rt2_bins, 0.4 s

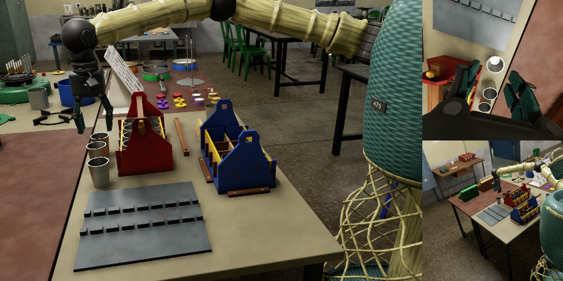R 950 -148 995, -1 0 -100, 100 0 -1, 61. Base. Camera 808 785 1337, -17 -90 -41, -98 20 -1

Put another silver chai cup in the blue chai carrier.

0 134 126 77 128 128 128 115 128 128 128
